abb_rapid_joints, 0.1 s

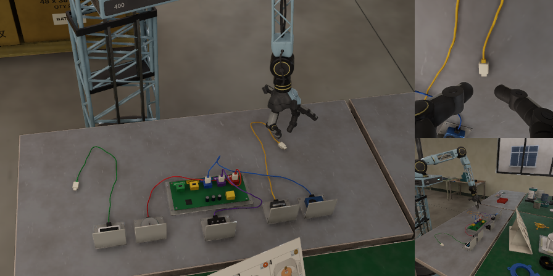R joints -49 67 -11 104 -9 -2 -43, 586 398 86, 26 3 -97, -15 99 -1, 30, tips 0 -28 176, 30 125 157, 0 26 178, -30 124 157. Torso joints 777. Camera 1680 -547 1569, -59 33 -74, 45 89 4
MoveAbsJ [-49.4,66.8,-10.6,103.7,-9.1,-2.0,-43.2], vmax, fine, tool0;
g_MoveTo 30.0;
Set_thumb [0.0,-27.7,175.8];
Set_index [30.3,124.7,156.9];
Set_middle [0.0,25.6,178.0];
Set_ring [-30.3,124.4,157.1];
Set_torso [776.7];

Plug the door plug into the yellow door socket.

MoveAbsJ [-46.2,66.8,-7.8,101.7,-10.8,1.8,-44.5], vmax, fine, tool0;
g_MoveTo 30.4;
Set_thumb [0.0,-27.5,175.5];
Set_index [30.3,124.5,157.6];
Set_middle [0.0,25.2,178.0];
Set_ring [-30.3,125.2,156.4];
